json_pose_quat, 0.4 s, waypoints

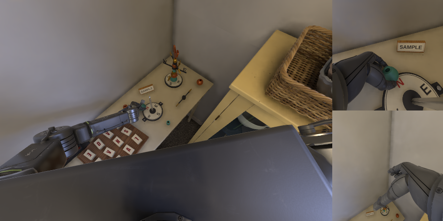R 396 -190 834, 31 59 -74, 94 -30 16, 81, tips 13 -10 103, 18 89 104, 3 90 105, -11 90 102, -24 88 86. L 501 69 20, 20 -52 -83, -77 -61 20, 24, tips 12 -15 104, 13 -65 105, 5 -38 53, -9 -35 48, -18 -35 43. Base. Camera 112 -12 769, 41 -8 -91, -19 -98 0
{"right": {"position": [0.396, -0.190, 0.834], "rotation": [0.148, -0.737, -0.574, -0.326], "gripper": 0.081, "thumb": [0.013, -0.010, 0.103], "index": [0.018, 0.089, 0.104], "middle": [0.003, 0.090, 0.105], "ring": [-0.011, 0.090, 0.102], "little": [-0.024, 0.088, 0.086]}, "left": {"position": [0.501, 0.069, 0.020], "rotation": [0.209, 0.873, -0.390, 0.205], "gripper": 0.024, "thumb": [0.012, -0.015, 0.104], "index": [0.013, -0.065, 0.105], "middle": [0.005, -0.038, 0.053], "ring": [-0.009, -0.035, 0.048], "little": [-0.018, -0.035, 0.043]}, "base": [0.000, 0.000, 0.000]}

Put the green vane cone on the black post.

{"right": {"position": [0.395, -0.190, 0.834]}, "left": {"position": [0.501, 0.069, 0.100], "rotation": [0.183, 0.828, -0.493, 0.196], "gripper": 0.010, "thumb": [0.012, -0.028, 0.102], "index": [0.014, -0.051, 0.103], "middle": [0.005, -0.038, 0.052], "ring": [-0.009, -0.036, 0.047]}}
